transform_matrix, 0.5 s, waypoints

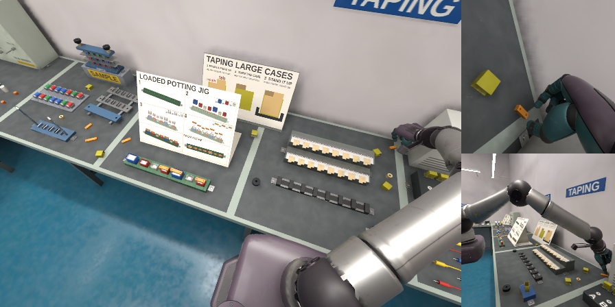R 731 -325 42, 22 -34 -91, 83 55 -1, 13, tips 15 27 125, 15 66 125, 7 44 74, -10 41 66, -21 39 59. Base. Head 20 57. Camera 10 175 742, 51 19 -84, 34 -94 0
matrix: -0.506 0.834 0.219 0.731 0.761 0.551 -0.341 -0.325 -0.405 -0.006 -0.914 0.042; gripper: 0.013; thumb: 0.015 0.027 0.125; index: 0.015 0.066 0.125; middle: 0.007 0.044 0.074; ring: -0.010 0.041 0.066; little: -0.021 0.039 0.059
base: 0.000 0.000 0.000
head: 0.345 0.990

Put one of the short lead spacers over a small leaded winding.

matrix: -0.505 0.835 0.221 0.731 0.760 0.551 -0.345 -0.323 -0.409 -0.006 -0.912 0.040; thumb: 0.015 0.028 0.125; middle: 0.007 0.044 0.073; ring: -0.010 0.041 0.065
head: 0.343 0.990
